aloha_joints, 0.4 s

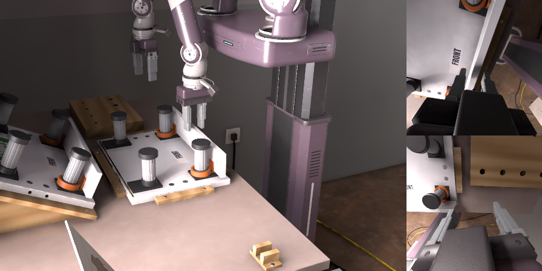R joints 18 -5 77 95 1 13 -31, 288 -263 195, -1 1 -100, 22 -98 -1, 80. L joints -46 52 27 118 1 -17 -39, 229 13 106, 0 0 -100, -100 -8 0, 36. Torso joints 880. Base. Camera 772 1274 671, -38 -83 -40, -91 41 1
[-0.808, 0.902, 0.466, 2.067, 0.009, -0.298, -0.689, 0.38, 0.312, -0.087, 1.348, 1.664, 0.011, 0.223, -0.544, 0.85, 0.880, 0.000, 0.000, 0.000]

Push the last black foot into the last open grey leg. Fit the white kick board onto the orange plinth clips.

[-0.564, 0.659, 0.471, 2.292, 0.002, -0.282, -0.510, 0.91, 0.319, -0.095, 1.331, 1.670, 0.009, 0.247, -0.549, 0.85, 0.880, 0.000, 0.000, 0.000]
